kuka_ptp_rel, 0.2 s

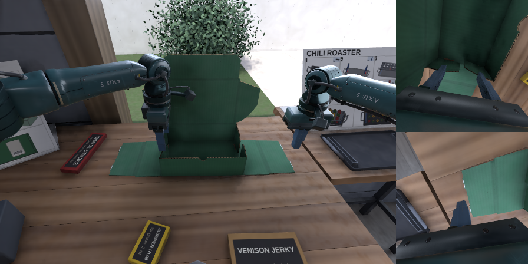R joints 91 43 -95 71 -88 86 -152, 562 -308 56, 0 0 -100, 1 100 0, 0. L joints 95 20 -97 69 -84 86 -40, 558 102 84, 1 0 -100, -100 -2 -1, 73. Torso joints 369. Base. Camera 114 -1 450, 79 0 -61, 0 -100 0

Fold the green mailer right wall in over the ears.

R: PTP_REL {A1 -0.07, A2 0.21, A3 0.14, A4 -0.09, A5 0.15, A6 -0.15, A7 -0.94}
L: GRIP(73.8)
